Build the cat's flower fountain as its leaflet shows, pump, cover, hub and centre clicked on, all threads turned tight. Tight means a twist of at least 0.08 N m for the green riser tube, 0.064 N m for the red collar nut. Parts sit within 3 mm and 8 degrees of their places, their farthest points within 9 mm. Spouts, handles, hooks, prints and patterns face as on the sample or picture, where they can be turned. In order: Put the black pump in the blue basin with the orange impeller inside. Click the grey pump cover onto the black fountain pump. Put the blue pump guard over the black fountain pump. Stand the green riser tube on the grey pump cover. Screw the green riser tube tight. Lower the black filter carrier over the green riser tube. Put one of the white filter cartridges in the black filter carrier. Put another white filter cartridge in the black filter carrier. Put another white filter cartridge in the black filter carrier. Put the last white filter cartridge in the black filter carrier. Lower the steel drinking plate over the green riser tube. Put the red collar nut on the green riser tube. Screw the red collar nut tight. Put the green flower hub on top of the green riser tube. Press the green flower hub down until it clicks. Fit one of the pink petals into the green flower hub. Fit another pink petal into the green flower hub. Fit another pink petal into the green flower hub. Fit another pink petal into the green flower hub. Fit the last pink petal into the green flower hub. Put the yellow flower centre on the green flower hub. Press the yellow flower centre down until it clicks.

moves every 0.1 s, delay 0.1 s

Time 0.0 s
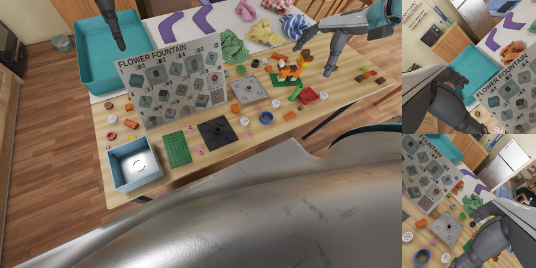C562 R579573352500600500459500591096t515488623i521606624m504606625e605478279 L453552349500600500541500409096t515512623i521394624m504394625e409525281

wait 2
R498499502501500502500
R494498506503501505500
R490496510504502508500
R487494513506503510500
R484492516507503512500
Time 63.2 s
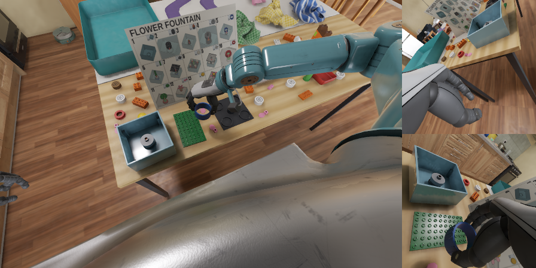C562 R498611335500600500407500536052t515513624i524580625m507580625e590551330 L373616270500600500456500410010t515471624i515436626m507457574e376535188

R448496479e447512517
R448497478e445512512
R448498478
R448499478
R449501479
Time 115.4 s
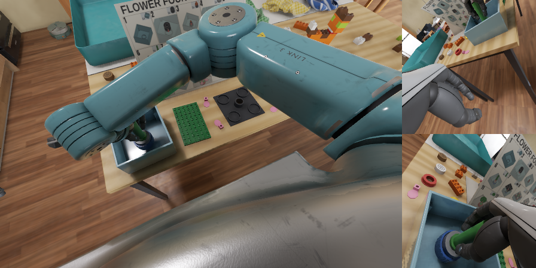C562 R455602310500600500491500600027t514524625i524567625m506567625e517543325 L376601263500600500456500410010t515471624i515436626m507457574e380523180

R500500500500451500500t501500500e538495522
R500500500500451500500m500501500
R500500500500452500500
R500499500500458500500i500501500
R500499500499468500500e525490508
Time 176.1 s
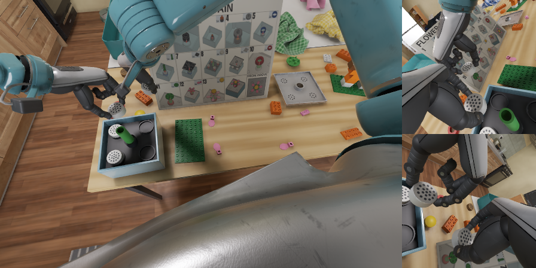C562 R465581335511598513424500564021t516522624i515570625m506545563e545509333 L447581316515598491451500413020t515478624i515429625m507455562e388563247

B505516532
B502507515
hold
hold
hold
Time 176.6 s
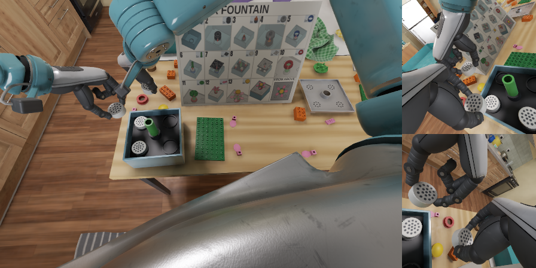C562 R464581335511598513424500564020t516522624i515570625m506545563e545509333 L447581316515598491451500413020t515478624i515429625m507455562e387563247

hold
hold
hold
R508500502 L511497494500502500500
R516500504 L523493488500504500500
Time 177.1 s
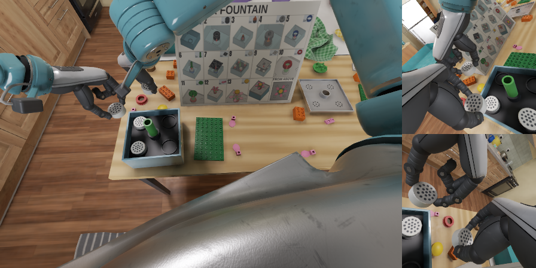C562 R466581335511598513424500564020t516522624i515570625m506545563e546509333 L448580315515598491451500413020t515478624i515429625m507455562e388563248

R525500506 L535491483500506500500
R529500506 L542492479500507500500
R526500506 L545496477500508500500
R520499505e521497499 L545500477500508500500
R512500503 L539508480500507500500
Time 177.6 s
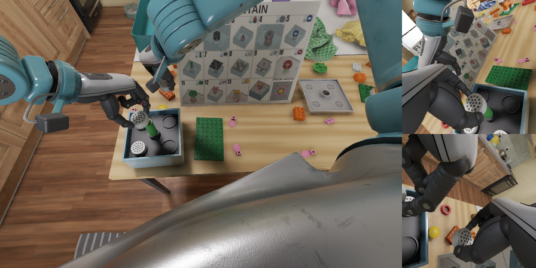C562 R478580338511599514423499564020t516522624i515570625m506545563e559509334 L469577304514599490440500420020t515478624i515429625m507455562e394564256

L531517484500505500500
L518528490
L508536496500501499500
L502537499
L500532500
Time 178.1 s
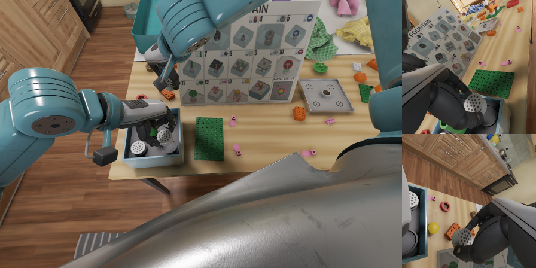C562 R479580338511598513423500564020t516522624i515570625m506545563e561509334 L479592300513598489436500423020t515478624i515429625m507455562e398573254

L500519500
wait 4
L500500500
hold
R501500500
hold
hold
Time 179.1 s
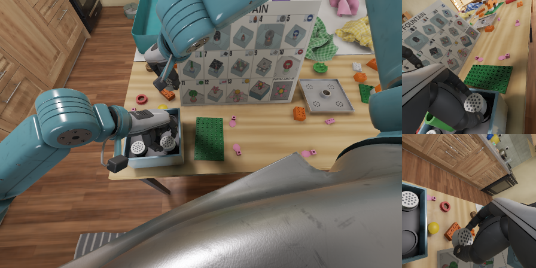C562 R480580338511598513424500564020t516522624i515570625m506545563e561509334 L478596300514598489436500423020t515478624i515429625m507455562e398575251

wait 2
L500502501499500500500
L500505501
L500506500498500500500
L499506500498500500500
L499505500
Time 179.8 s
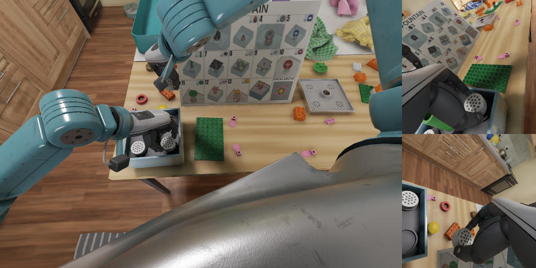C562 R480580338511598513424500564020t516522624i515570625m506545563e561509334 L478598300514598487436499423020t515478624i515429625m507455562e399576251

L500505500
L500505500
L500504500
hold
L500501500
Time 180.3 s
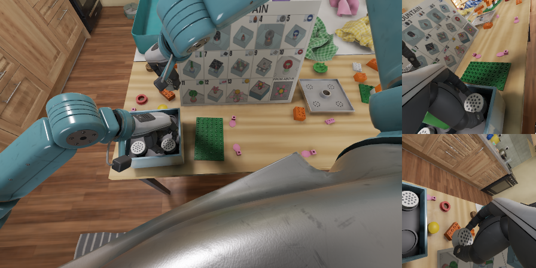C562 R480580338511598513423500564020t516522624i515570625m506545563e561509334 L478601300514598487436498423020t515478624i515429625m507455562e399577250

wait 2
Lt501492499i501508499
L500501500t500497500i500503500
Lt500501500i500499500
L500498500t500501500
L500486500t500502500i500498500
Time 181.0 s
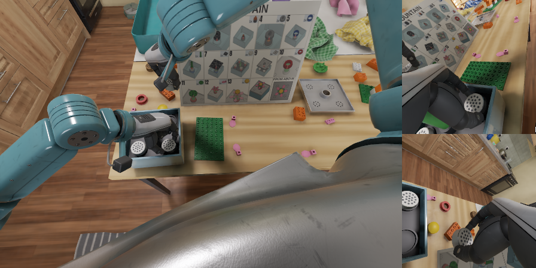C562 R480580338511598513423500564020t516522624i515570625m506545563e561509334 L478601300514598487436498423022t514479625i515428626m507455562e399577250

L499472500t500502500i500498500
L493462500t500504500i500496500
L486460500500499500500m500501503
L475466499500497500500m500501506
L465474498499496500500
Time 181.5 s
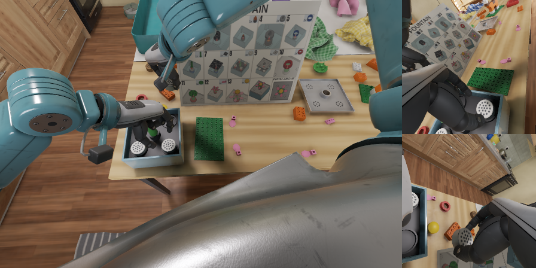C562 R480580338511598513423500564020t516522624i515570625m506545563e561509334 L474585300514598487437499422028t514483624i515424626m507456564e394568253

L455485495499494500500t501500500m500500506
R499500499 L448493491500493500500m500500506
R498503490 L444499486500493500500
R496507479 L444501482500493500500m500500503
R494511469 L447501476500492500500
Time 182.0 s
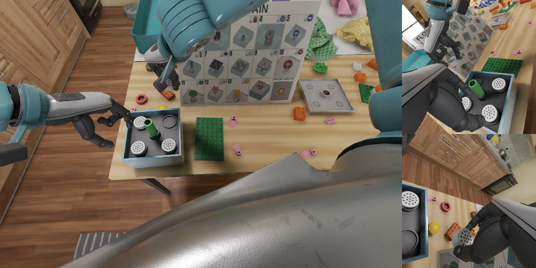C562 R479581335511598513423500564020t516522624i515570625m506545563e558509334 L449579295516598489446499416028t515483624i515423626m507457573e380562231

R493514464 L450501472500492501500
R494520468 L453501467499492501500
R496524477e477511501 L456501463499493500500
R498525488 L461501461500493500500
R499523496 L466501460500493500500e513418435
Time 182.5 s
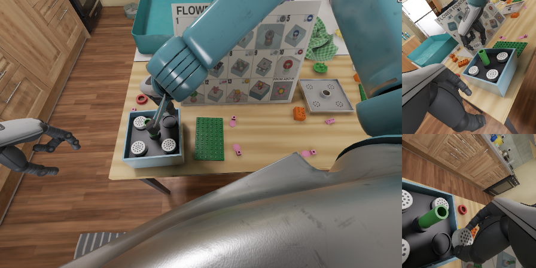C562 R476592321511598514423500564020t516522624i515570625m506545563e546515335 L424580279517598491459499409028t515483624i515423626m507457574e375541193

R500518500 L470502457499494500500e525415444
L470501454499493500500m500500501e537425450
R500500500500499500500 L474499455500493501500e539448458
L481499461500494501500
L489500476500497500500
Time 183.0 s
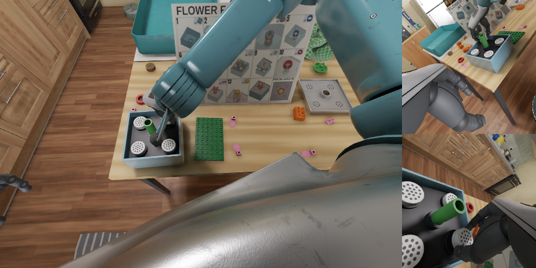C562 R476597321511598513423500564020t516522624i515570625m506545563e545518336 L409580256518598493470499405028t515483624i515423626m507457574e391508169

L495501490
hold
L500500500
hold
R500501500501500500500
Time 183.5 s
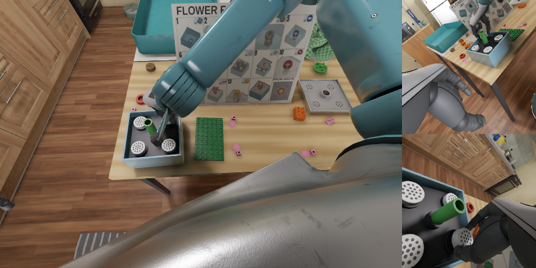C562 R476597320511598513423500564020t516522624i515570625m506545563e546518335 L407580252518598493472499404028t515483624i515423626m507457574e394507166

R500504499502500500500
R500506498502500499500
R500506498502500499500
R500506499
R500505499501500500500t499509498
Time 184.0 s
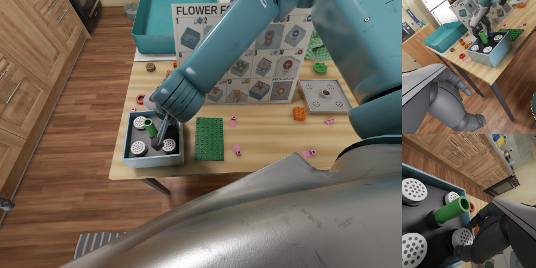C562 R476599320512598516423499564020t516522624i515570625m506545563e543520335 L407581252518598493471498404028t515483624i515423626m507457574e394507166

R500504500
R500504500
R500503500
R500502500
hold
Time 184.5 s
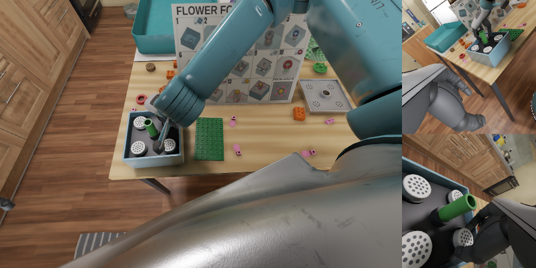C562 R476601320512598517423498564020t515522624i515570625m506545563e542521335 L407581252518598493471498404028t515483624i515423626m507457574e394507166

hold
Rt501509498i501491498
R500501500t500504499i500496499
Rt500499500i500501500
R500499500t500499500
R500492500t500498500i500502500
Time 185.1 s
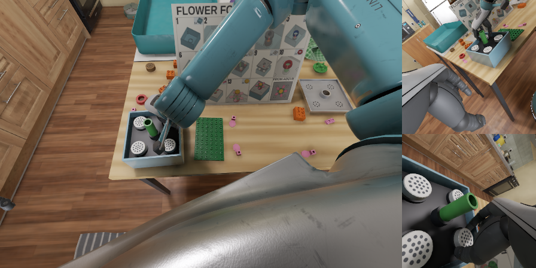C562 R476601320512598517423498564023t514521624i515572625m506545563e542521335 L407581252518598493471498404028t515483624i515423626m507457574e394507166

R500484500t500498500i500502500e503486498
R500480500t500496500i500504500
R500481500t500497500m500499503
R500488500m500499507
Rt501499500i500501500m500498507
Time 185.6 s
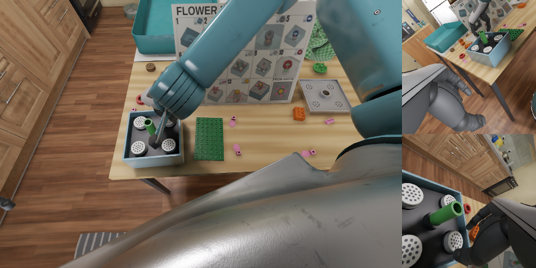C562 R476593320512598517423498564028t514517624i515576625m506544566e544515335 L407581252518598493471498404028t515483624i515423626m507457574e394507166

Rm500499507
Rm500500505
Ri500501500
Rt500497501i501505501m500500506
Rt500488502i503514502m499505523
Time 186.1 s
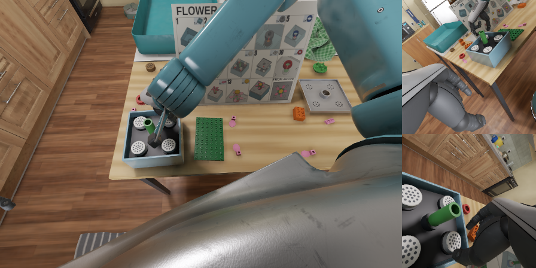C562 R476593320512598517423498564029t515516624i515578626m506543575e544515335 L407581252518598493471498404028t515483624i515423626m507457574e394507166

Rt500478501i505520501m498528544
Rt500476499i506523498m498552545
Rt500482497i506516497m498553528
Rm503539509
Rm503519500
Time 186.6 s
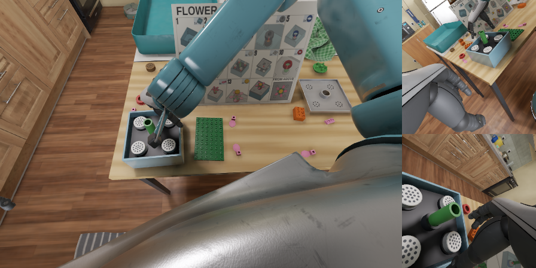C562 R476593320512598517423498564096t515489623i523604625m504598626e544515335 L407581252518598493471498404028t515483624i515423626m507457574e394507166

hold
R501498501t500502501i500497501m501497500
R505489504t500508502i500492501m500490500
R511480508499499500500t500511501i500489500m500488500
R523479516499497501500t500513501m500489500e541485498
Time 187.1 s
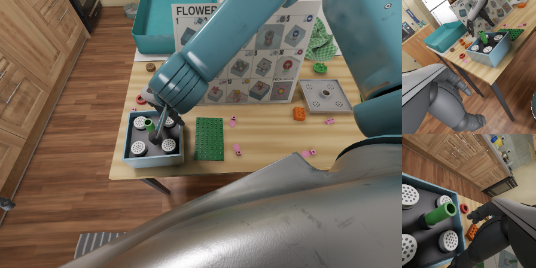C562 R478589322512598517423499563088t515493624i523596627m507597625e549513335 L407581252518598493471498404028t515483624i515423626m507457574e394507166

R534483524499496501500i500496498m500488500
R542487528498496501500i500494499m500488500
R546488529498496501500t500503498i500489500m500488500
R548487528498495501500t500507499i500488500m500489500e573504479
R548487527498495501500t500510500i500489500m500495500e569504472
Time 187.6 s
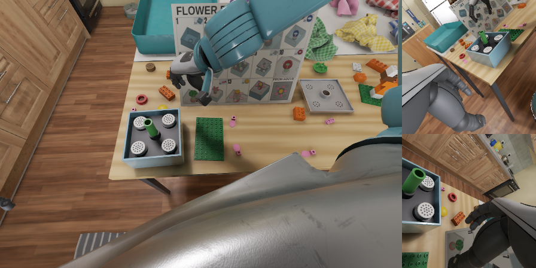C562 R500581335508599515418499557060t515506624i523582625m507579626e584511329 L407581252518598493471499404028t515483624i515423626m507457574e394507166

R549487526498495500500t500511500i500495500m500496500
R549487525498495500500t500499500i501500500m500499500
R550487523498495501500t500502500i500498500m500496500e554531464
R551487521499495501500i500498500m500499500
R553487520499495500500t500505500
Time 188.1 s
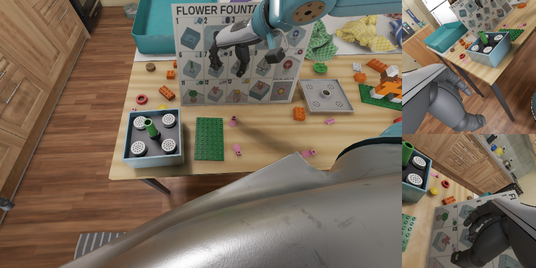C562 R526574348505599512413498550047t515513625i524576625m507574626e614523311 L407581252518598493471499404028t515483624i515423626m507457574e393507166

R553487519498495500500t500505500m500501500
R553488517498495500500i500498500m500500499
R553490515498495500500t500507499i500496499m500497499
R554491513498494500500t500501500i501500500m500501500
R555491512498494500500i500501500e507516483
